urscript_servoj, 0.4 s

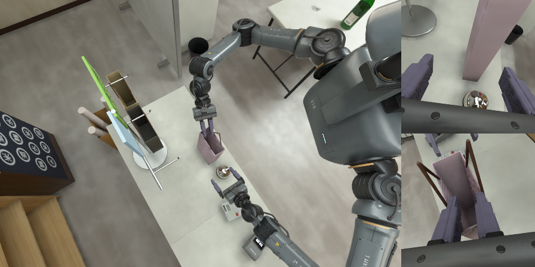R joints 56 44 -58 98 -67 17 -140, 471 -71 311, -10 77 -63, 99 13 0, 24. L joints 78 66 -121 120 0 2 -119, 425 127 241, 35 -78 -52, -91 -41 1, 94. Torso joints 683. Base. Camera 593 184 1186, -10 -28 -96, -99 14 6
servoj([0.9724, 0.7619, -1.0195, 1.7081, -1.1705, 0.2922, -2.4492]) # right
rq_move(190) # right
servoj([1.3652, 1.1455, -2.1123, 2.0910, -0.0025, 0.0273, -2.0776]) # left
rq_move(1) # left
set_torso([0.683])
set_base([0.000, 0.000, 0.0000])

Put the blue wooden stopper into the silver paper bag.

servoj([0.9788, 0.7732, -1.0091, 1.7169, -1.1773, 0.3035, -2.4376]) # right
servoj([1.3645, 1.1444, -2.1122, 2.0905, -0.0016, 0.0269, -2.0775]) # left
rq_move(0) # left
set_base([0.000, 0.000, 0.0001])
